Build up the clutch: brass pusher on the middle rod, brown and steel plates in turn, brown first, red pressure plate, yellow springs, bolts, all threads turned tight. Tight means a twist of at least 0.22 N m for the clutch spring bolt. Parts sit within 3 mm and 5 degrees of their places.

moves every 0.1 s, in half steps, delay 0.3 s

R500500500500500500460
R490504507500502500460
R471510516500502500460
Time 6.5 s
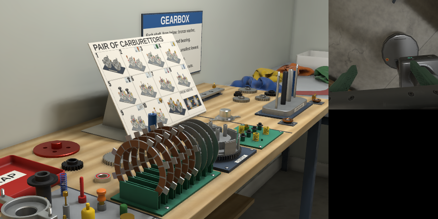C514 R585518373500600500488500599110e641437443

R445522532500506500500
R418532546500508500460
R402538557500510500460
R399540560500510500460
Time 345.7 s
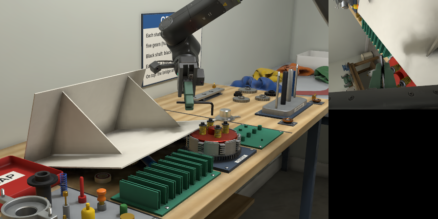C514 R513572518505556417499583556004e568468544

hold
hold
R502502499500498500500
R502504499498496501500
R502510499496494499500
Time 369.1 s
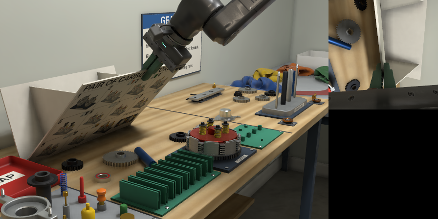C514 R483552518446575537437434541003e587454510

R471450529484502482500
R479442529487502483500
R486436531489500484500
R500438537490500486500
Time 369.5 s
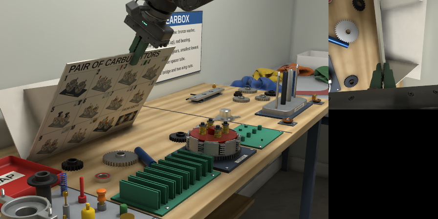C514 R475544524459587528428451549003e584455513

R513448546490500486500
R529460556492500488500
R541468565493500490500
R549476571493502491500
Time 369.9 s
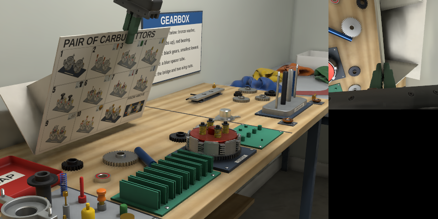C514 R473532531473595519422468553003e580458517

R554482572495502491500
R556488573495500491500
R556492573493500491500
R557496575494502493500
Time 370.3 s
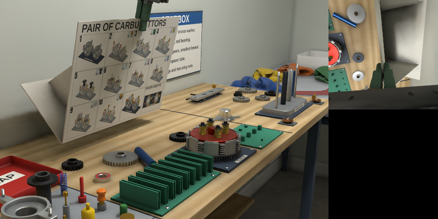C514 R482526545483598513419479555002e582455524

R556498573496502493500
R556500573496502493500
R554502572496502493500
R548506565496502493500
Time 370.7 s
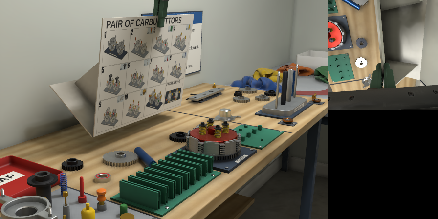C514 R494525562490599508418488556002e587452532

R539510556496502495500
R528514540496500495500
R518516528497500497500
R509514518499502498500
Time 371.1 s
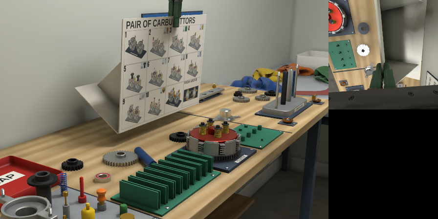C514 R505527576496600504418495557002e591451538

R505510511499500498500
R503506503
R502502501500500500500
hold
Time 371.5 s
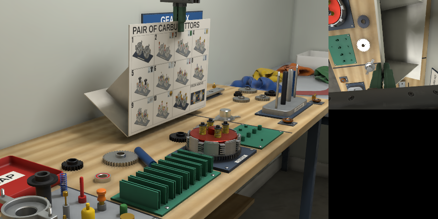C514 R508530582500600502418498558002e590452542

R502496499500500500500
hold
hold
hold
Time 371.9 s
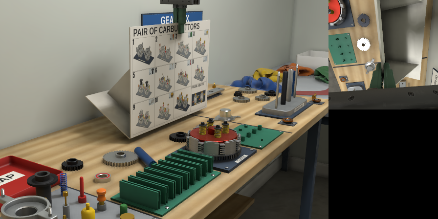C514 R508531583501600502418499557002e589452542

hold
R503498497
R503498495
hold
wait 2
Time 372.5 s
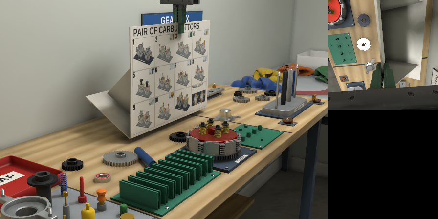C514 R508531583501600502418500557002e589452542

R502498499
R502502499
R502506499
R502508499
R502508499
R502508499
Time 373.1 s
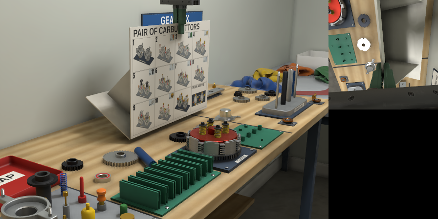C514 R508532582501600502418500557002e589452542

R501504498
R501502498500500500540
R502500499500500500540
R502500499500500500540
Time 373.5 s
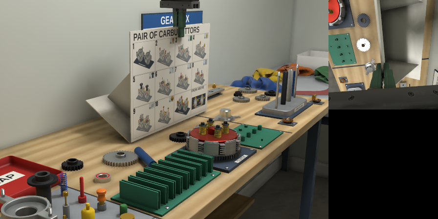C514 R508534583501600502418500557002e588452542

R502500499500500500540
R504500499500500500540
R504498499500500500522
hold
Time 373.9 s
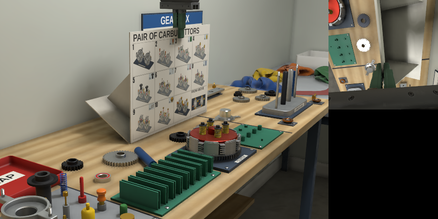C514 R508535582501600501418500557003e588453542

R502498499
R500498500
R495500504
R486502510
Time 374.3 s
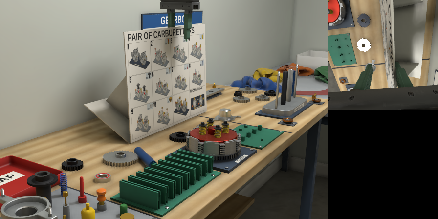C514 R508535582501600501418500557043e588453542

R473504520
R462508527
R453512532
R450514535
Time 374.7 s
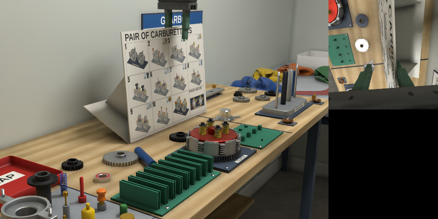C514 R506535584501600501418500557046e586454543

R452516535
R455516532
R460516528
R465516524
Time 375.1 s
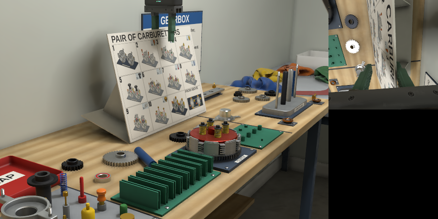C514 R495538592501600501418500557046e576462548

R472514518
R479512514
R484510511
R486510510
